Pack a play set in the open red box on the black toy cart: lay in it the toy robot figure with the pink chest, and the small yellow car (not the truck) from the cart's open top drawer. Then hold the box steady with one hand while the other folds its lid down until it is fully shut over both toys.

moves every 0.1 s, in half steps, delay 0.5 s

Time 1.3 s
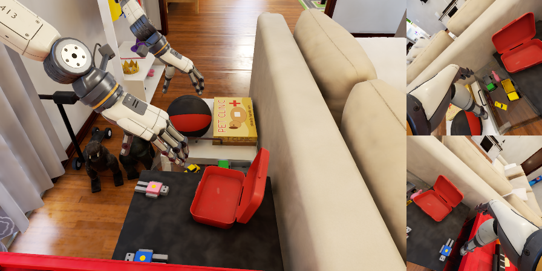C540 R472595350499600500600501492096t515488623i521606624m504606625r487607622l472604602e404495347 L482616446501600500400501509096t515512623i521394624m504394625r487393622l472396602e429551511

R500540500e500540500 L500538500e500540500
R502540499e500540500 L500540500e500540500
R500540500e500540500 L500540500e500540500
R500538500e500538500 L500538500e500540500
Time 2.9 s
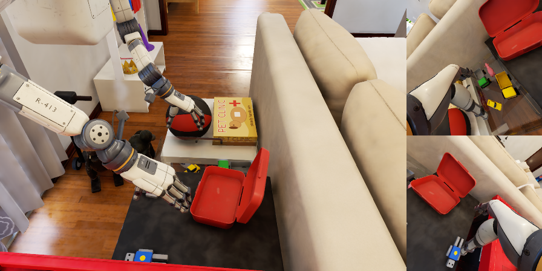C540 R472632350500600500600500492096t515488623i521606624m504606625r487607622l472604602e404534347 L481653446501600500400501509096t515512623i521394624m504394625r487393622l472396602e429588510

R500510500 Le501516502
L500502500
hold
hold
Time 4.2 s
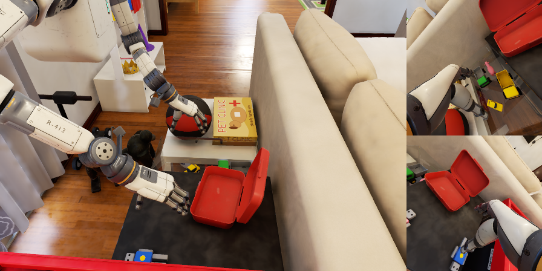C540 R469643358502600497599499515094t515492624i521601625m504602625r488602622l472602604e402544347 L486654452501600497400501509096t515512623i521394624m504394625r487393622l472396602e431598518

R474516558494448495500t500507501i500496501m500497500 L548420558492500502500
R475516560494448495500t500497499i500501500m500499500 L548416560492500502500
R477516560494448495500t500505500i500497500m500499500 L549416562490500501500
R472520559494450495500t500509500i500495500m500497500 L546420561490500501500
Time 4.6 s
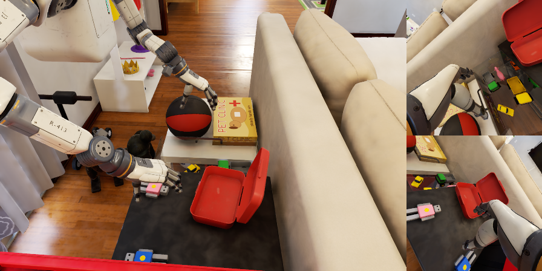C540 R465646369506600494588497547086t515497625i521597626m504599625r488598622l472598605e403545347 L495637463500600491400501509096t515512623i521394624m504394625r487393622l472396602e435594528

R474524558492450496500t500498500i500501500m500499500 L548418560492500500500
R475532554492454496500 L548418558492500500500
R482546541495464497500t500492499i500504499m500501500 L546422559492500500500
R486558529497474499500 L543424556492500500500
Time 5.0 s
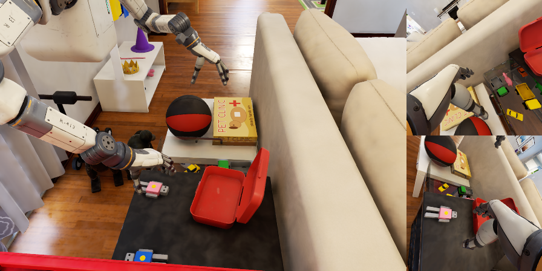C540 R459650384514599494558497581081t515500625i521595626m504597625r488597622l472598606e407548347 L507617478499599484400501509096t515512623i521394624m504394625r487393622l472396602e442583543

R494556514500486500500 L532442542494500502500
R497548505 L524460528496500501500
R498528501500500500500 L513480515
hold
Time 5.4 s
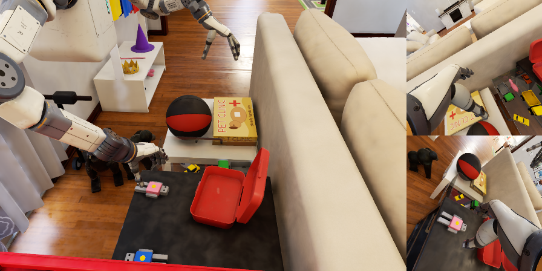C540 R454655394519598494531500595081t515499625i521596626m504596625r488597622l472598606e411552348 L516601490499598478400501509096t515512623i521394624m504394625r487393622l472396602e446576550

hold
hold
hold
hold
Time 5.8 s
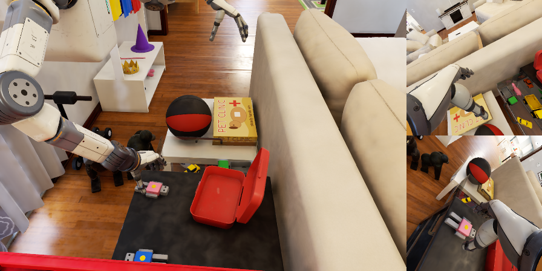C540 R453667397520598496522500598084t515497624i521596625m504596625r488597622l472598606e414562352 L522589498498597474400501509096t515512623i521394624m504394625r487393622l472396602e449569554

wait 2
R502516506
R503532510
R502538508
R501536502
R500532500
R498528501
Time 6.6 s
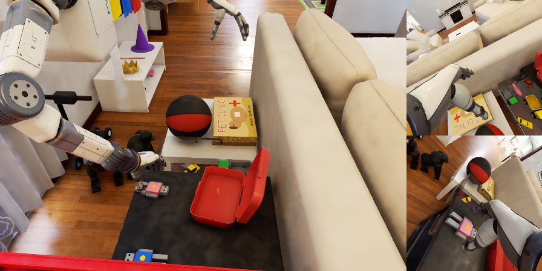C540 R453667397520598495522500598084t515497624i521596625m504596625r488597622l472598606e413563353 L522589498498597474400501509096t515512623i521394624m504394625r487393622l472396602e450568554

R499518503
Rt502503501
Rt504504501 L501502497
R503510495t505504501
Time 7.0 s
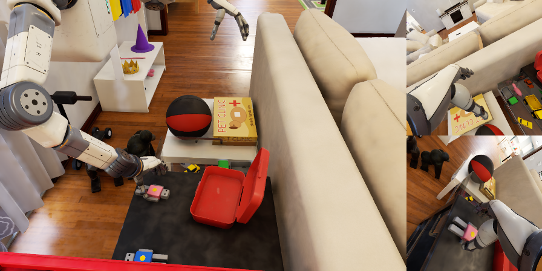C540 R454674399520598496522500598084t515497624i521596625m504596625r488597622l472598606e414570357 L522589498498597474400501509096t515512623i521394624m504394625r487393622l472396602e450568554

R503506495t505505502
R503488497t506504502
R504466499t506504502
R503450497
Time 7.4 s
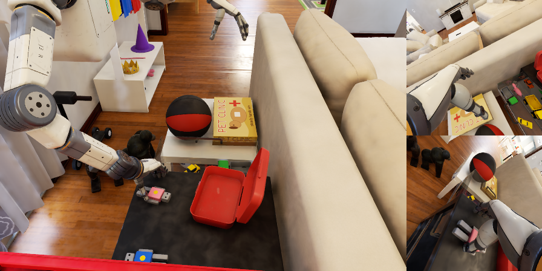C540 R453677399520598494522502597087t512494623i521596625m504596625r488597622l472598606e414572358 L522589499498597474400501509096t515512623i521394624m504394625r487393622l472396602e450568554

R505446490502504499500t499500500
R511468476502510499500t497498499
R513494467502514499500
R507504477
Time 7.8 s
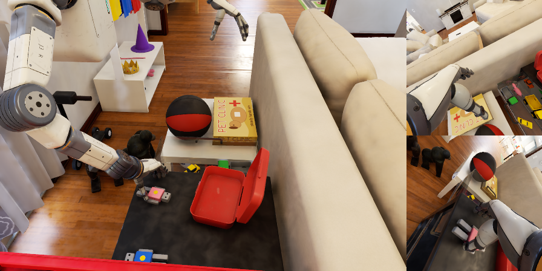C540 R453676399520598493522502597084t515497625i521596625m504596625r488597622l472598606e414571357 L522589498498597474400501509096t515512623i521394624m504394625r487393622l472396602e449568554

hold
hold
hold
R509500489500520500500
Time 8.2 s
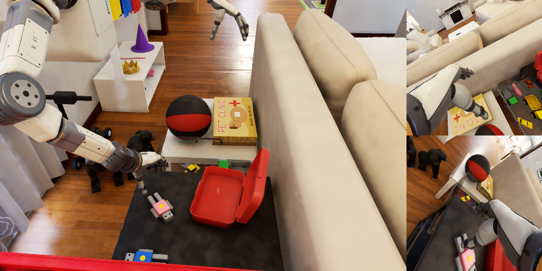C540 R455667396520598494526500597082t517499625i521596625m504596625r488597622l472598606e413563353 L522589498498597474400501509096t515512623i521394624m504394625r487393622l472396602e450568554

R518500478500538500500
R520500471500548500500
R523500468500552500500
R523500466498552501500
